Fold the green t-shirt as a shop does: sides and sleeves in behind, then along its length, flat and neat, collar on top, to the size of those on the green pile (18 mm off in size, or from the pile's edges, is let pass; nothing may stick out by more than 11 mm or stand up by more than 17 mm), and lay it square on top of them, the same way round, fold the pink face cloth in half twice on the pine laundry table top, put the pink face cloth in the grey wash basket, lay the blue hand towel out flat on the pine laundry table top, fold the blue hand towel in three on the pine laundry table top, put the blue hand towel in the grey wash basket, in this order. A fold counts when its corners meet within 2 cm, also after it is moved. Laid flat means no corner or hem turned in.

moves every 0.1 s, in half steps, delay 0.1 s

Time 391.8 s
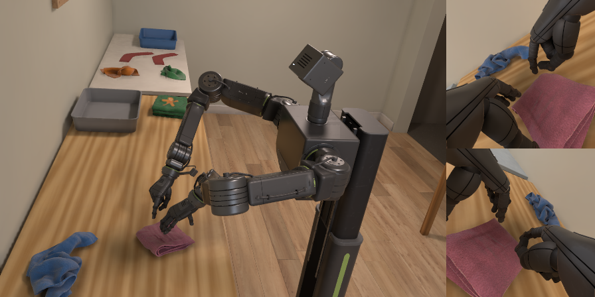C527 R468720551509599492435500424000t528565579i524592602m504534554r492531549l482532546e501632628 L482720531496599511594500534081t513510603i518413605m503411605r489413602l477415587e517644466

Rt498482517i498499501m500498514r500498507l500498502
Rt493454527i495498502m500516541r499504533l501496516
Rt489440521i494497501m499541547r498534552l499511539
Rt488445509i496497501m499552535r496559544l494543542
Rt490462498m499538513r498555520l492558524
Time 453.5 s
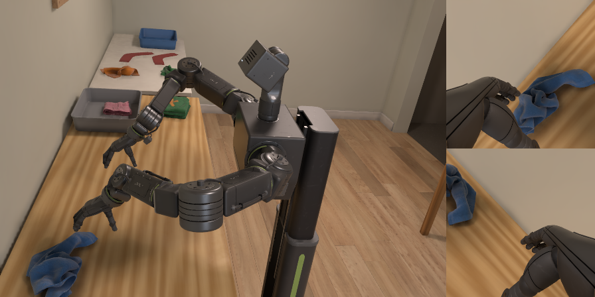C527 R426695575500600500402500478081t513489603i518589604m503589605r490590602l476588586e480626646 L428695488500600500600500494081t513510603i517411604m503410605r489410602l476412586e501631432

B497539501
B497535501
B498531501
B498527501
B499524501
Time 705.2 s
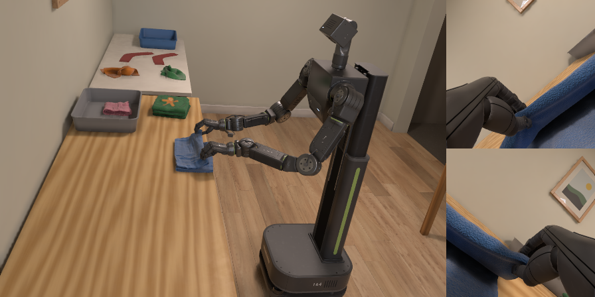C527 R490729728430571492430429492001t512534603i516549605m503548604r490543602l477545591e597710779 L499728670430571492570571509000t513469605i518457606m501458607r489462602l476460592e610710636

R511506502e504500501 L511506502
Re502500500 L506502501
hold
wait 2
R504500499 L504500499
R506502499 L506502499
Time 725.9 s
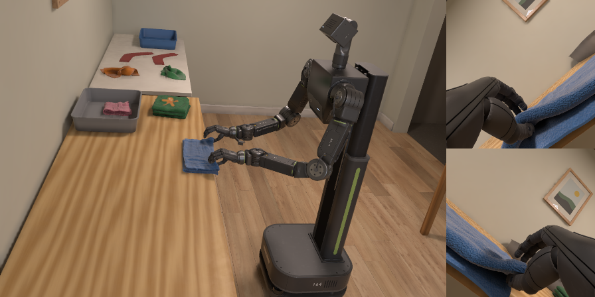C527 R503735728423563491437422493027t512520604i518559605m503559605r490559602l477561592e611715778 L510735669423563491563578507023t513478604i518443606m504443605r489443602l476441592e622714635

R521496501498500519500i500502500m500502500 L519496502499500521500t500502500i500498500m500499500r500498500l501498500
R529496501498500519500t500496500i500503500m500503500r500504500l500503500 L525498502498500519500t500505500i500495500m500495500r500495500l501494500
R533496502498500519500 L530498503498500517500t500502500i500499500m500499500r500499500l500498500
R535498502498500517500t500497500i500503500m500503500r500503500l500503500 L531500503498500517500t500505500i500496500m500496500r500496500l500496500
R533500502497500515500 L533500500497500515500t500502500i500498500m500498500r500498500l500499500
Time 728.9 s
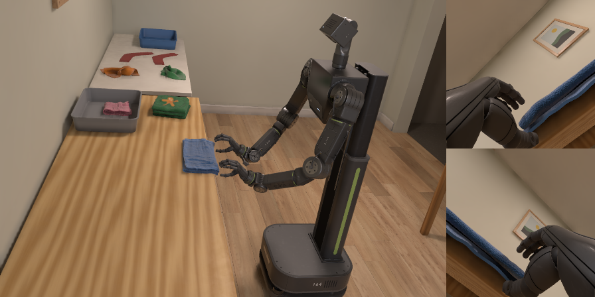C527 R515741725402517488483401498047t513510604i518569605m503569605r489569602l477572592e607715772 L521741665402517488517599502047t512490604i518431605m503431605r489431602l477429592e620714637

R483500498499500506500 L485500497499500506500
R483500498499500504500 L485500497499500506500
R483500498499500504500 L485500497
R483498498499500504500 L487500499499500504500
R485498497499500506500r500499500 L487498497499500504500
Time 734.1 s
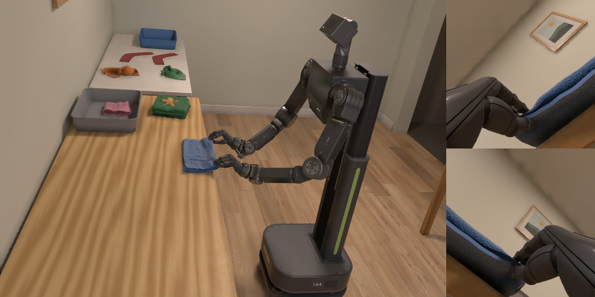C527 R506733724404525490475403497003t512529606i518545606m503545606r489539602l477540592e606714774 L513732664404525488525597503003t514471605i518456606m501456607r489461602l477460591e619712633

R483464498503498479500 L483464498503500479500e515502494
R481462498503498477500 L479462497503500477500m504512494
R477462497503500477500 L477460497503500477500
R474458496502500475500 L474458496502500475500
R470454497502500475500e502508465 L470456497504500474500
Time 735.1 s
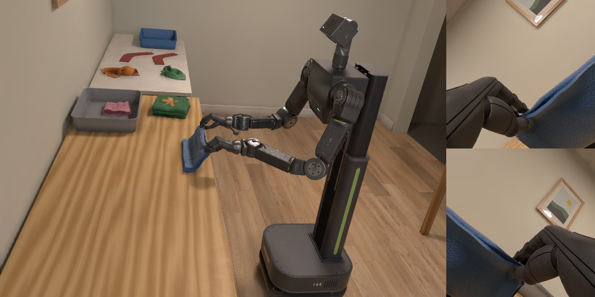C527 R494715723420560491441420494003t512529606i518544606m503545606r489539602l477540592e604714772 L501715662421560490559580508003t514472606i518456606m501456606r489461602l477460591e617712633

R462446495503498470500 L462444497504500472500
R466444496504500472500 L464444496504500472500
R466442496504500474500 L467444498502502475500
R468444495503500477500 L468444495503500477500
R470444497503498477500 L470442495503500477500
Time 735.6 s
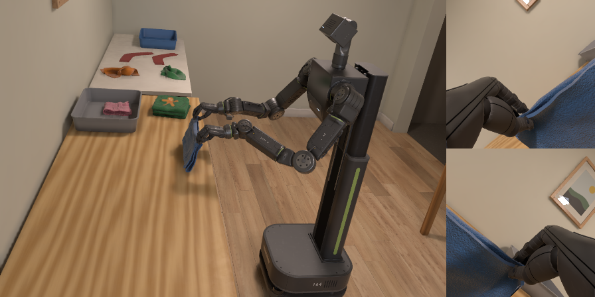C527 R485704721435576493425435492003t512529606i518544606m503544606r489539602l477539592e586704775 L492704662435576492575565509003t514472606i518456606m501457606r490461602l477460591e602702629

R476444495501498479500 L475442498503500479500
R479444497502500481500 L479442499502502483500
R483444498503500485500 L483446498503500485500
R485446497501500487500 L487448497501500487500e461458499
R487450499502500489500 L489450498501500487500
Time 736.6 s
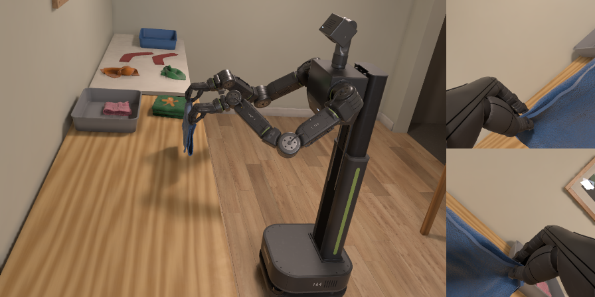C527 R477682720455589495412454490003t512528606i518544606m503544605r489539602l477540592e567687771 L484682660455589495588546511003t514472606i518456606m501457606r490461602l477460591e583685629

R496462501501500494500 L498462499501500496500
R498462499501500494500 L498464500501500496500
R500464500 L500464498501500496500
R500468500501500496500 L500468500
R500478500 L502476500500500498500
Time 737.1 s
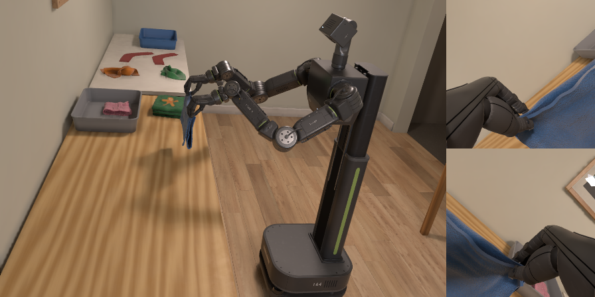C527 R475674720459591495410459489003t512528606i518544606m503544605r489539602l477539592e563681769 L483674660459591495590542511003t514472606i518456606m501457606r490461602l477460591e579679630

R502488500
hold
hold
hold
hold
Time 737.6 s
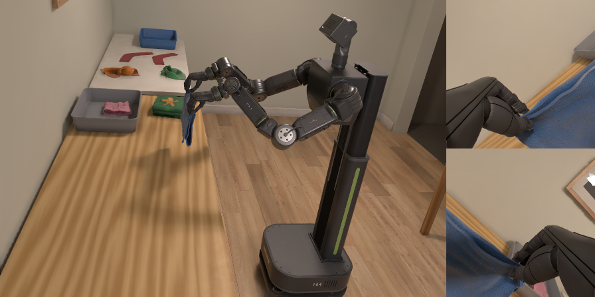C527 R475671720460592496409460489003t512528606i518544606m503544605r489539602l477540592e562679768 L482671660459591495591541511003t514472606i518456606m501457606r490461602l477460591e578678630

hold
hold
hold
hold
hold
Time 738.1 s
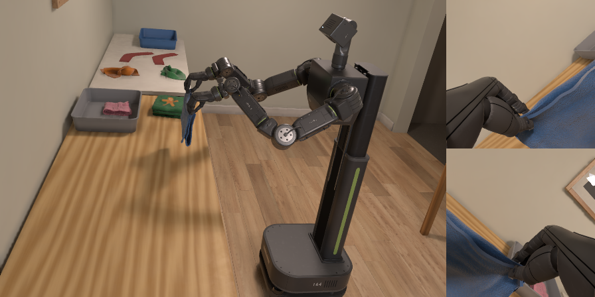C527 R475671720460592495409460489003t512528606i518544606m503544605r489539602l477540592e562679768 L482671660459591495591541511003t514472606i518456606m501457606r490461602l477460591e578678630

hold
hold
hold
hold
hold
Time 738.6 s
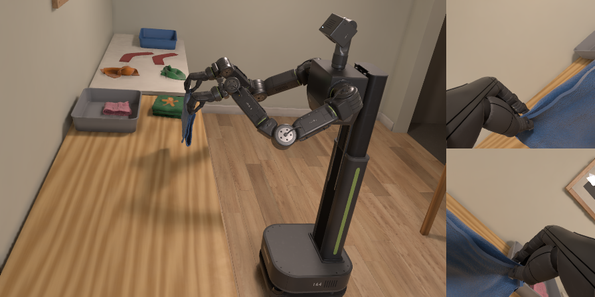C527 R475671720460592495409460489003t512528606i518544606m503544605r489539602l477540592e562679768 L482671660459591495591541511003t514472606i518456606m501457606r490461602l477460591e578678630

hold
hold
hold
hold
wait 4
B502498500
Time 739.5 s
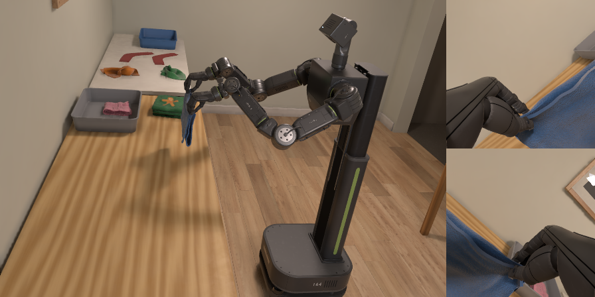C527 R475671720460592495409460489003t512528606i518544606m503544605r489539602l477540592e562679768 L482671660459591495591541511003t514472606i518456606m501457606r490461602l477460591e578678630

B506494500
B512490500
L497500505 B518485499
B523480499
B528475499
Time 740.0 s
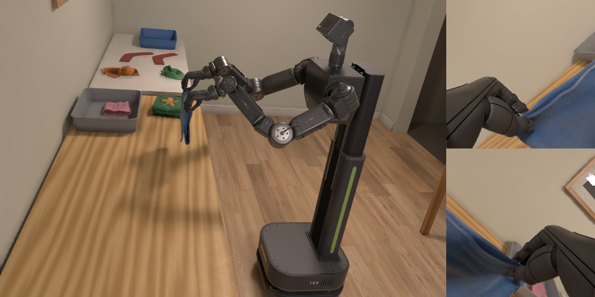C527 R471671723460591496409459489003t512528606i518544606m503544605r489539602l477539592e557679772 L478671663459591495591541511003t514472606i518456606m501457606r490461602l477460591e573678634

B532472499
B537468499
B541465499
B544462499
B546459499
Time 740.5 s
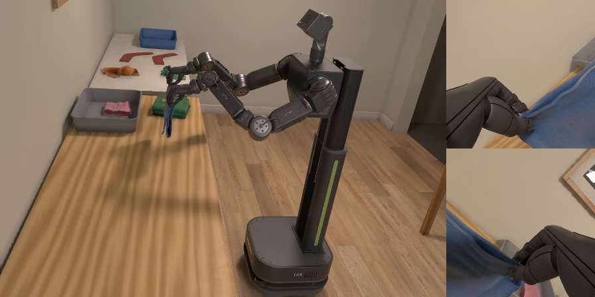C527 R450671737460591496409460490003t512528606i518544606m503544605r489539602l477539592e537679786 L457671678459591495591541511003t514472606i518456606m501457606r490461602l477460591e552678648

B549456499
B552455499
Lt503463481 B554454498
B554452498
B554452499
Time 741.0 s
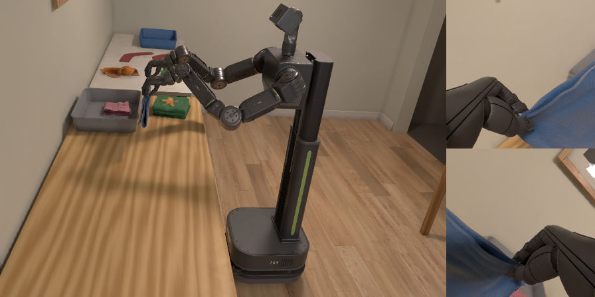C527 R420671759460591496409460490003t512528606i518544606m503544605r489539602l477540592e507679806 L427671699459591495591541510003t514472606i518456606m501457606r490461602l477460591e522678668

B554452499
B554453498
B553454498
B551456499
B548458499
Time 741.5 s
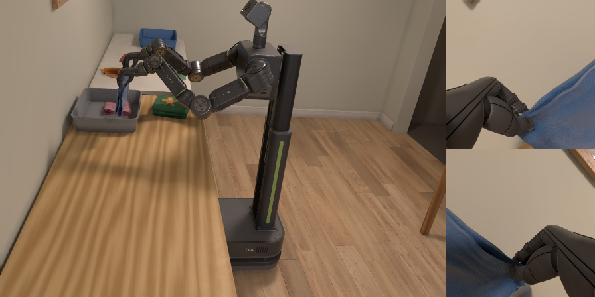C527 R388671782460592496409460491003t512528606i518544606m503544605r489539602l477540592e476679829 L394671722459591495591541509003t514472606i518456606m501457606r490461602l477460591e490678691

B545460499
B542463499
B539466499
B535470499
B530474499
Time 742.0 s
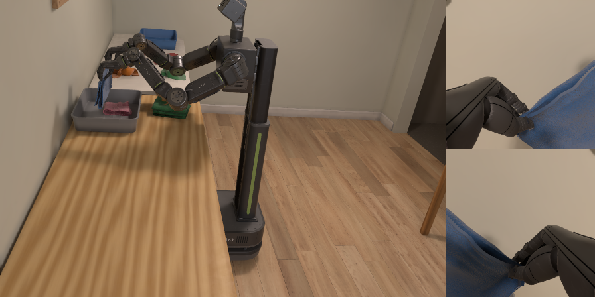C527 R362671801460592496409460491003t512528606i518544606m503544605r489539602l477540592e450679848 L368671741459591496591541509003t514472606i518456606m501457606r490461602l477460591e463678709

B525478499
B520483499
B515487500
B509492500
hold
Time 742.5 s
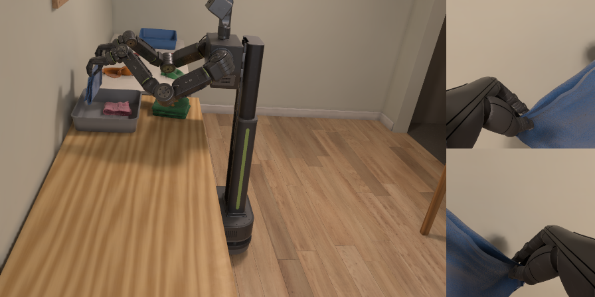C527 R348671811460592496409460491003t512528606i518544606m503544605r489539602l477540592e436679858 L354671752459591496591541509003t514472606i518456606m501457606r490461602l477460591e449678719

hold
hold
hold
hold
hold
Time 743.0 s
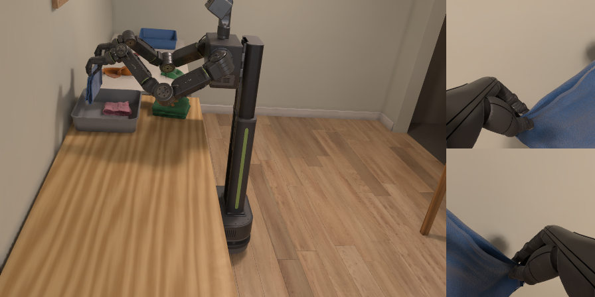C527 R348671811460591496409460491003t512528606i518544606m503544605r489539602l477539592e435679858 L353671752459591496591541509003t514472606i518456606m501457606r490461602l477460591e448678720

hold
hold
hold
hold
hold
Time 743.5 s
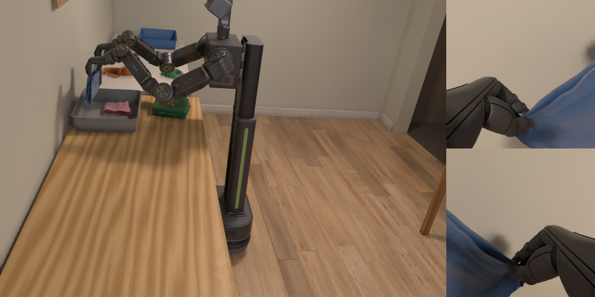C527 R347671812460591496409460491003t512528606i518544606m503544605r489539602l477540592e435679858 L353671752459591496591541509003t514472606i518456606m501457606r490461602l477460591e448678720

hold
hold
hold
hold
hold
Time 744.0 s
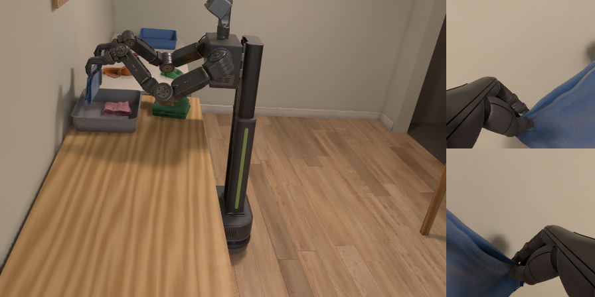C527 R347671812460592496409460491003t512528606i518544606m503544605r489539602l477539592e435679858 L353671752459591496591541509003t514472606i518456606m501457606r490461602l477460591e448678720

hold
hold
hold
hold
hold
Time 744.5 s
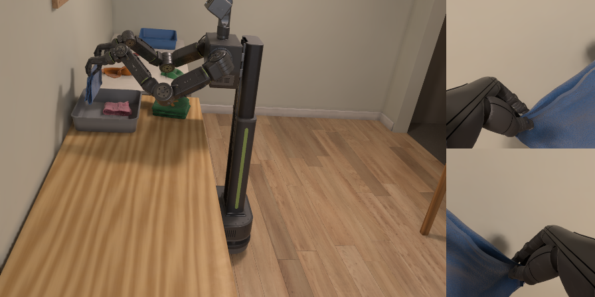C527 R347671812460592496409460491003t512528606i518544606m503544605r489539602l477540592e435679858 L353671752459591496591541509003t514472606i518456606m501457606r490461602l477460591e448678720

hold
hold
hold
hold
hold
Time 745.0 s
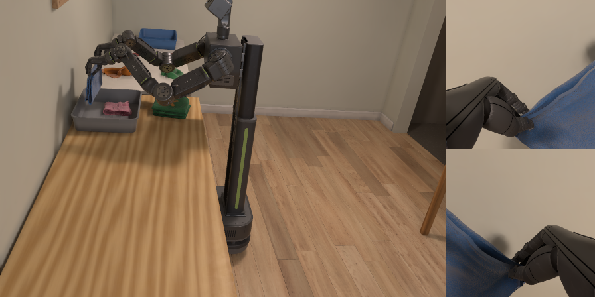C527 R347671812460592496409460491003t512528606i518544606m503544605r489539602l477540592e435679858 L353671752459591496591541509003t514472606i518456606m501457606r490461602l477460591e448678720

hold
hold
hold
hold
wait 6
R498504499500500498500 L500506498500500498500
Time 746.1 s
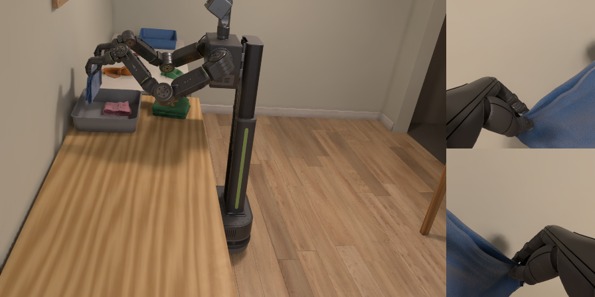C527 R347671812460592496409460491003t512528606i518544606m503544605r489539602l477540592e435679858 L353671752459591496591541509003t514472606i518456606m501457606r490461602l477460591e448678720

R491512498 L495512497501498496500
R486520495501498496500 L491520496501498496500
R486524495501498496500 L488522495501498496500
R484526494501498494500 L486526495501498494500
R485530495501498494500 L486530495500498492500
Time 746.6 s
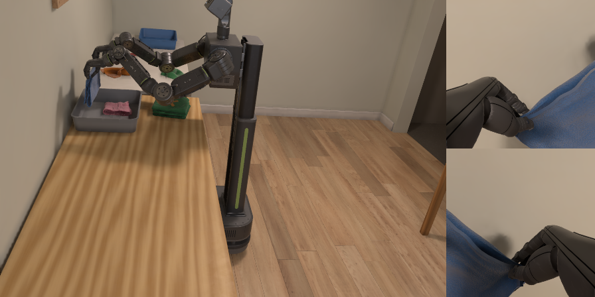C527 R344675811462593496408462490003t512528606i518544606m503544605r489539602l477540592e434679857 L351675751462592496592538510003t514472606i518456606m501457606r490461602l477460591e448678721

R483534496500498492500 L486534495502498491500
R483538496502498491500 L486538495502500491500
R481540496502498489500 L485540497502500489500
R483542498502500489500 L483542498502500489500e490484509
R484542500502500489500 L484542500502500489500e488478503
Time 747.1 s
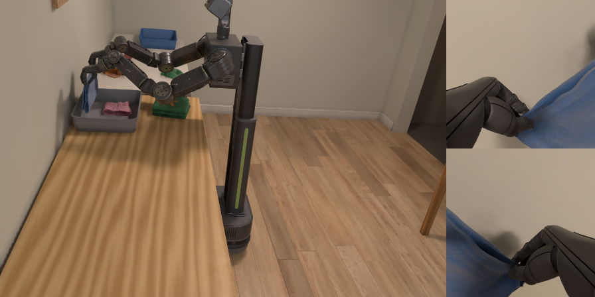C527 R340684810469595496406469489003t512528606i518544606m503544605r489539602l477540592e434678854 L347684750469595496594531511003t514472606i518456606m501457606r490461602l477460591e447677723

R487542499502500489500 L487542497502500489500
R491540498502500489500 L491540498502500489500
R496538499500500492500 L496538499502500491500i497521489
R498534500501500494500 L498532499501500494500
R500532500501500494500 L500530498501500496500
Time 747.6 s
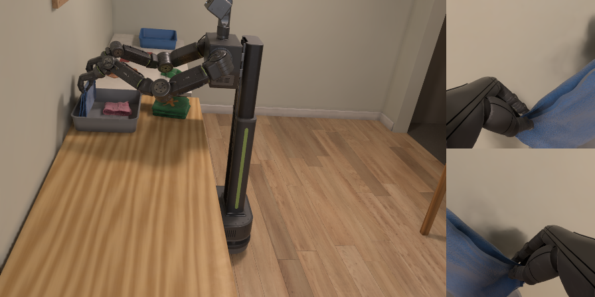C527 R337694810477597497404476489003t512528606i518544606m503544605r489539602l477540592e433677851 L344694750477597498597523511003t514472606i518457606m501457606r490461602l477460591e445675725

R500528500 L500528500499500496500
R500524500 L502524501
R502514500500500498500 L502516501500500498500
hold
hold
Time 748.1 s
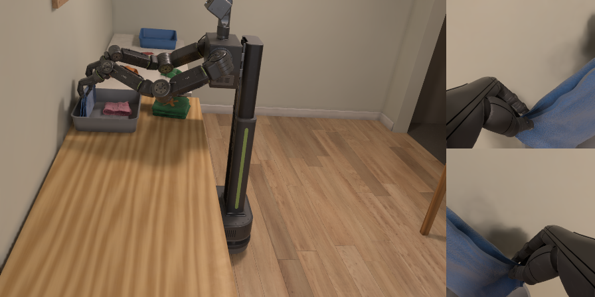C527 R337699809479598497403479488003t512528606i518544606m503544605r489539602l477539592e433678849 L344699750479598497597521511003t514472606i518457606m501457606r490461602l477460591e445676726

R502498501
hold
R502498501
hold
hold
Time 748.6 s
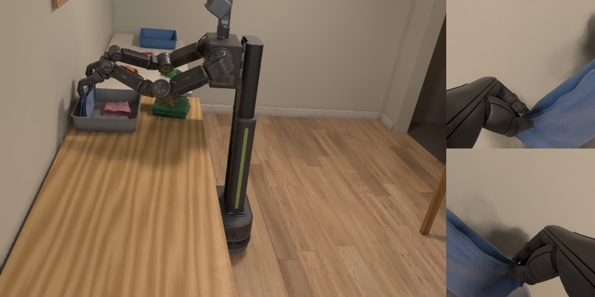C527 R337699809479598497403479488003t512528606i518544606m503544605r489539602l477540592e433678849 L344699750479598497597521511003t514472606i518457606m501457606r490461602l477460591e445676726

hold
hold
hold
hold
hold
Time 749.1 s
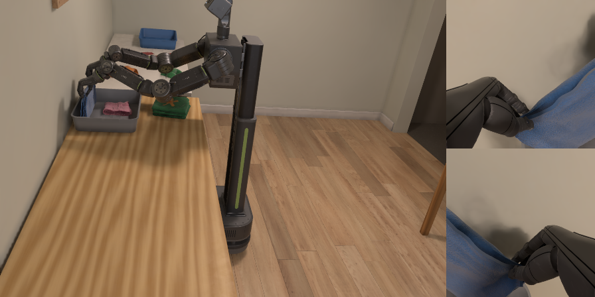C527 R337699809479598497403479488003t512528606i518544606m503544605r489539602l477540592e433678849 L344699750479598497597521511003t514472606i518457606m501457606r490461602l477460591e445676726

hold
hold
hold
R504500501 L504502499501500498500
R502502501501500498500 L504506499
R502504501 L504510499
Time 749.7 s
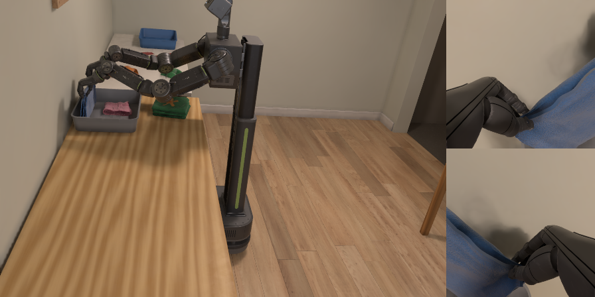C527 R337700809479598497403479488003t512528606i518544606m503544605r489539602l477539592e433678849 L344700750480598498597520512003t514472606i518457606m501457606r490461602l477460591e445676726

R502506500 L502512500500500498500
R504508501 L502510500
R504508501501500498500 L504508499500500498500
R509506502 L508508500501500498500
R511506502501500496500 L513508501
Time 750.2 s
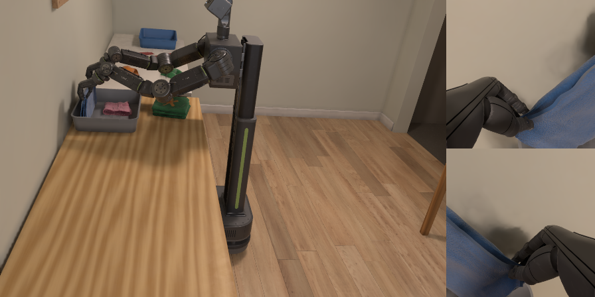C527 R337702810481598498403481488003t512528606i518544606m503544605r489539602l477540592e433678849 L344702750481598498598519511003t514472606i518457606m501457606r490461602l477460591e445676727

R515508503 L515508501501500498500
R517508502 L519508502
R519510502 L519510502500500498500
R521510501 L521510503500500498500
R521512503 L519510502
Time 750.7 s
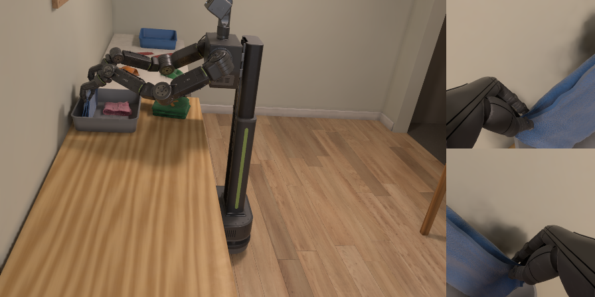C527 R340704810482598499402482488003t512528606i518544606m503544605r489539602l477539592e434680850 L347705750483598498598518512003t514472606i518457606m501457606r490461602l477460591e447679725

R521510503 L521510503
R521512503 L521512501
R521510503 L521512503
R521514503 L521514503
R521512501 L521514503
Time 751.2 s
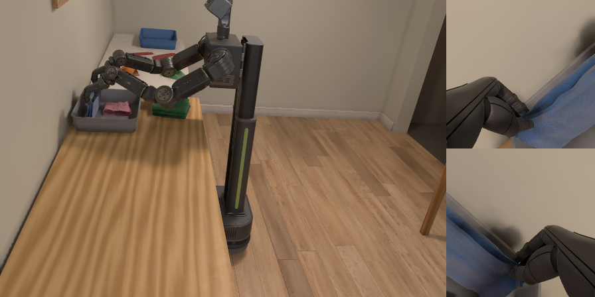C527 R344707811482598498402482488003t512528606i518544606m503544605r489539602l477540592e437684853 L351708750483599498598517512003t514472606i518457606m501457606r490461602l477460591e450682724

R521514501 L521514501
R521514501 L521514501
R519514504 L521514501
R519514504 L519514502
R519514504 L519514502
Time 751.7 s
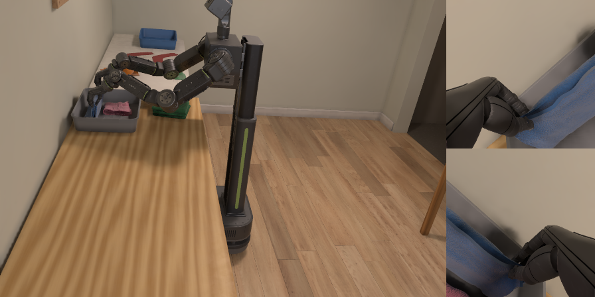C527 R348710811482598498402482488003t512528606i518544606m503544605r489539602l477540592e440688855 L355712751483599498598517512003t514472606i518457606m501457606r490461602l477460591e453686722

R519514502500500498500 L517514502
R517514502 L517514502
R516512500 L517514502
R517512502 L517512502
R515510503 L517512502e506504492
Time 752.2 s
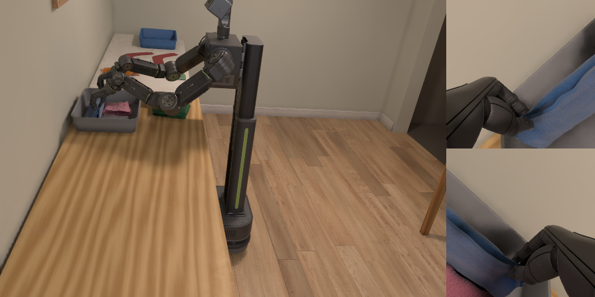C527 R352714811483599498402483488003t512528606i518544606m503544605r489539602l477539592e443691857 L359715751483599498598517512003t514472606i518457606m501457606r490461602l477460591e456689721

R513508503 L515510501
R513510501 L513510501
R513508501 L513510501
R513508501 L513510501
R513508501 L513508501
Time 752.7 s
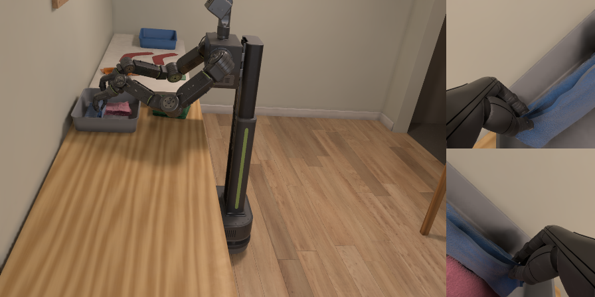C527 R354716812483599498402483488003t512528606i518544606m503544605r489539602l477539592e445693858 L361718752483599498598517512003t514472606i518457606m501457606r490461602l477460591e458691719

R511508502 L511508502
R511506502 L511506502
R511504502e502500508 L511506502
L508504500
hold
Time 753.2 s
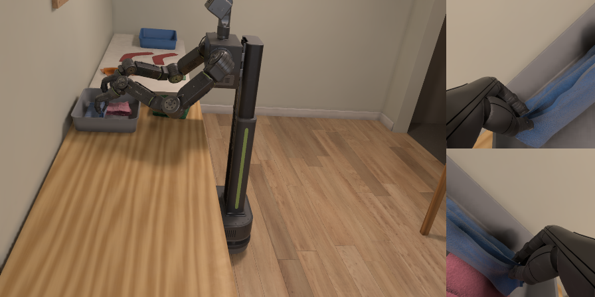C527 R356718812483599498402483488003t512528606i518544606m503544605r489539602l477539592e447695859 L363720752483599498598517512003t514472606i518457606m501457606r490461602l477460591e459692718

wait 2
R504502501 L504502501
R508506500 L507506503
R511510502 L509510502
R511510502500500502500 L511510502
R513512501 L511512502500500502500
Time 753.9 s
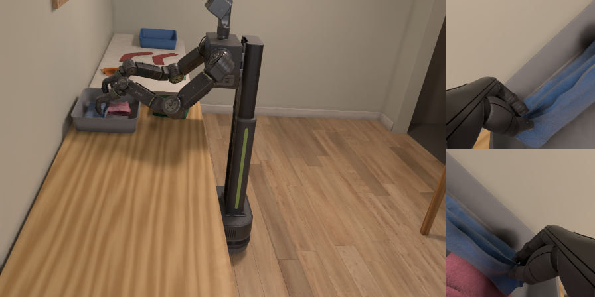C527 R357719812483599498402483488003t512528606i518544606m503544605r489539602l477539592e447695860 L364721752483599498598517512003t514472606i518457606m501457606r490461602l477460591e460693718

R515512501499502502500 L513514501
R517512502 L515516501499500502500
R517514502 L515518503
R517516502500500502500 L515518503499500502500
R517516502 L515520503500500502500
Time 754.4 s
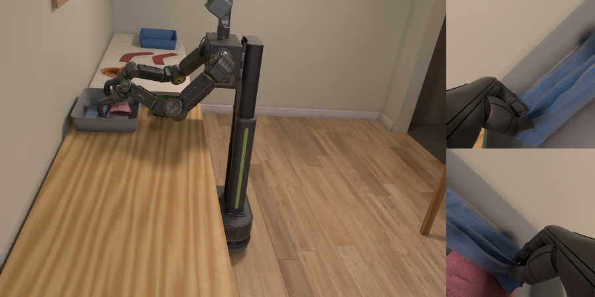C527 R360722812482598498402481489003t512528606i518544606m503544605r489539602l477539592e450698861 L367725752482598498598518512003t514472606i518457606m501457606r490461602l477460591e463695718

R517518502499500504500 L515520503501500504500
R516516500 L515518501
R516514500499500504500 L515518501499500504500
R515512503 L513516501
R513512503499500504500 L513514501499500504500
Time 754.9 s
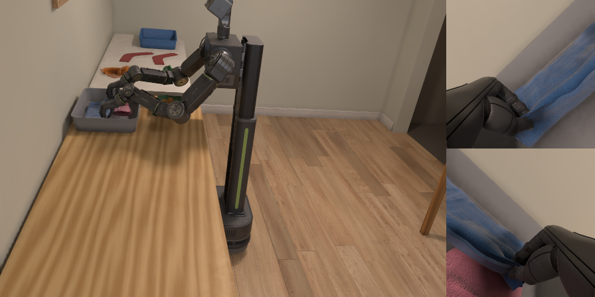C527 R363726812479598497403479489003t512528606i518544606m503544605r489539602l477539592e454701863 L370729753479598498597521512003t514472606i518457606m501457606r490461602l477460591e466698717

R513512501 L511514502
R511510502501500504500 L510512500499500504500
R511508502 L508510500
R506504501500500502500 L506506501
hold
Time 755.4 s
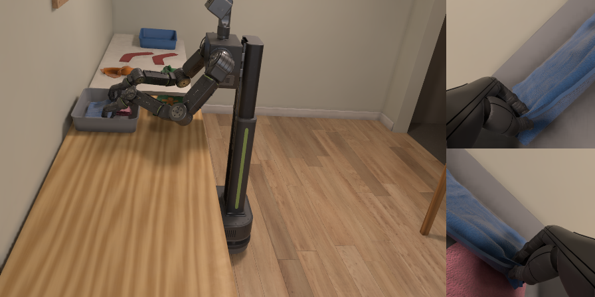C527 R365729813476597498404476489003t512528606i518544606m503544605r489539602l477539592e457703864 L371733753476597497596524511003t514472606i518457606m501457606r490461602l477460591e469700717

R502498500
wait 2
Rt504536483i498481491m501491496r500501500l500501500 Lt503465483i497519491m503510495r500499500
R504498501t503524491i499489495m501495498r500503500l500503500 L504498499500500502500t501476491i498511495m503506496r500497500l500497501
R506498501500498500500t501506498i500503499m500505500r499510501l500510500 L506498501t499494498i499497499m502496499r500489500l499491501
R508498500t500505499i500501499m500502500r500506500l500505499 Lt499495499i500498500m502498499r500494500l500494500
R508496500t500499498i499506498m500507499r500509500l500508500 L508498500t498500499i501492500m501494499r500491500l500489500
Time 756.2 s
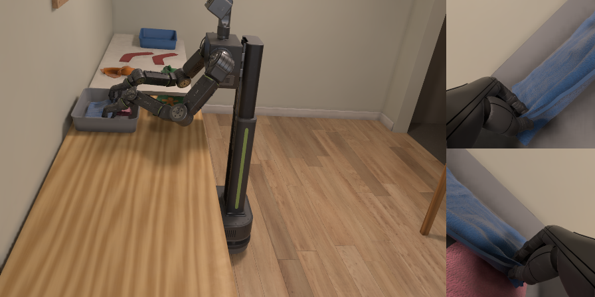C527 R366729813476597497404476489005t513529606i519546606m503546606r489542602l477543592e458703864 L372733753476597497596525511005t514472606i517454606m502455606r489458602l476457592e470701717

R508496500t500502498i499501498m500501499r501503500l500504500 L508498500t498498499i500499499m501498499r500498500l501496500
R511496502500500498500t500497498i499507498m501507499r501507500l501507500 L511498502t498503498i500494497m501493498r500493500l501493500
R513496501499500496500t500498499i499504500m500504500r501503500l500505500 L513498501501500498500t498500499i500498498m501497499r500498500l500499500
R515494503501500494500t500491499i499510500m501510500r500508500l500507500 L515498501t498506498i500493498m501492499r500493500l500494500
R515494503501500494500t500494500i500504501m500504500r500505500l500506500 L517498502501500496500t499506499i500496500m500496500
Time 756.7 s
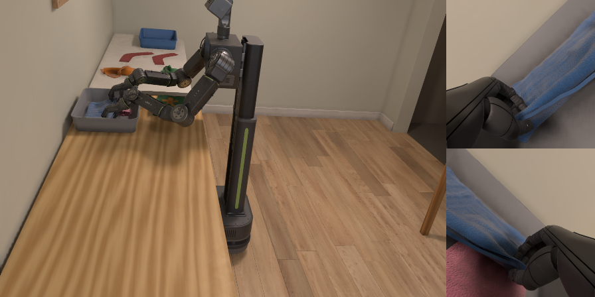C527 R368729813477597497403476488015t512526604i517554604m504554605r490552602l477553592e458703865 L374733753476597497596524511014t513473604i518447604m504446604r489448602l477447592e471701716

R517494502501500494500t500491501i501507501m500507500r500509500l500509500 L519496502t500511499i500492501m499493500r500491500l500492500
R519494504500500492500t500496501i501502501m500503500r500505500 L519494502501500496500t501506501i500496502m499497501r500494500l500494500
R517490502502500491500t500492500i500507500m500508500r500509500l500509500 L519492502501500494500t501509501i500492501m499492501r500491500l500490500
R515486503502500489500t500498500i500502500m500502500r500503500l500503500 L517488502500500492500t501503501i500497500m500496500r500496500l500495500
R511474502502500489500t500493500i500506500m500506500r500507500l500507500 L515474503500500492500t500508501i500492500m500492500r500492500l501493500
